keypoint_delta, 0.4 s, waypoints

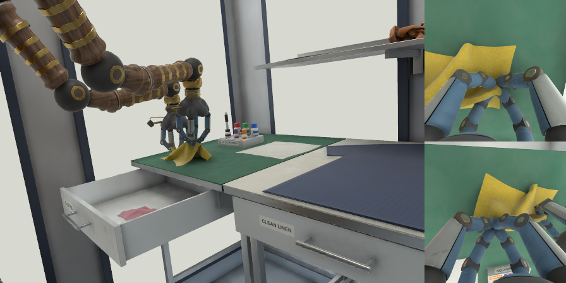R -97 204 1229, -11 99 13, 10 -12 99, 6, tips 0 -15 175, 9 -4 173, 0 11 174, -12 0 174. L -179 265 1352, -1 100 1, -96 -2 27, 13, tips 0 19 172, 13 1 170, 0 -14 170, -13 1 170. Base. Camera 1083, -2 17 99, 99 11 0

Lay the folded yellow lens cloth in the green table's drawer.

R500500500501500506499501494t500515491i480504486m500477485r523501485 L502500497481501506518501495t500508507i511499509m500489509r489499509 B500500500
